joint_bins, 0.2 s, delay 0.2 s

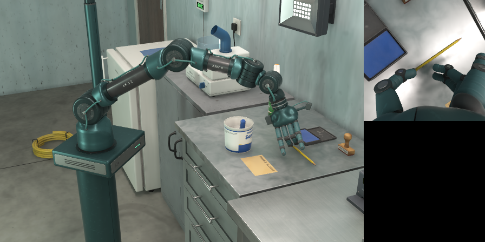R joints -8 52 57 8 46 80, 854 86 32, 43 -3 -90, 17 -98 12, 33, tips 0 -26 128, 35 102 129, 12 25 131, -12 25 130, -35 103 129. Camera 1173 -1590 900, -38 82 -42, 91 41 -3

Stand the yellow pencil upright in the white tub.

129 128 132 126 124 128 69 128 128 128 128 128 128 128 128 128 128 128 128 128 128 128
